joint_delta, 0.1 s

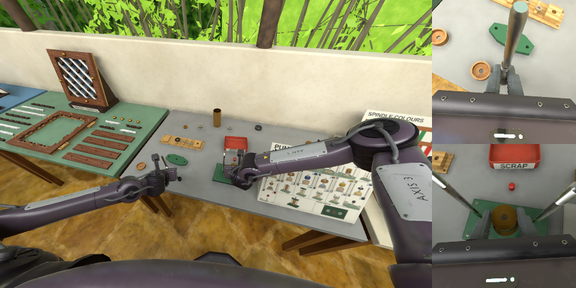R joints 91 18 -127 101 -36 -49 -24, 543 -38 99, 70 8 -71, 11 -99 0, 43. L joints 26 69 -66 119 -5 -59 -84, 488 281 98, 69 17 -71, 25 -97 0, 11. Torso joints 821. Base. Camera 135 10 711, 67 7 -74, 10 -99 0

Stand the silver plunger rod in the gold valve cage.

R494494491487518502491490 L500501499501502499499489 B500500500
